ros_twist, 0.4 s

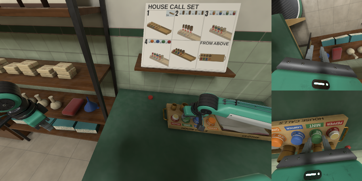R 470 -373 888, 35 -6 -94, 19 98 1, 37. L 438 339 1000, 13 -1 -99, 59 81 7, 24. Base. Head -8 40. Camera 138 -12 1415, 76 -11 -64, -14 -99 0

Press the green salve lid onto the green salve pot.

right_twist: {linear: {x: 0.000, y: 0.000, z: 0.000}, angular: {x: 0.00, y: 0.00, z: 0.00}}
right_gripper: {position: 0.052}
left_twist: {linear: {x: 0.000, y: 0.000, z: 0.000}, angular: {x: 0.00, y: 0.00, z: 0.00}}
left_gripper: {position: 0.024}
cmd_vel: {linear: {x: 0.000, y: 0.000}, angular: {z: 0.000}}
head: {pan: 0.00, tilt: 0.00}
